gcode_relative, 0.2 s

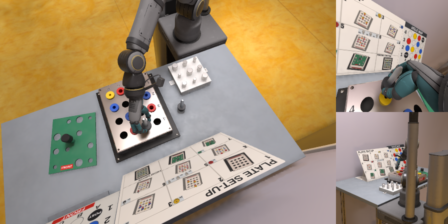R 490 -374 107, 29 20 -94, 70 -71 6, 28, tips 13 19 104, 18 60 105, 3 60 105. Base. Camera 684 -367 660, -35 14 -93, 39 92 -1

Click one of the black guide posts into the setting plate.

G91 G1 X-6.5 Y-39.9 Z3.4 A-0.3 B-0.4 C-1.2 S13.3
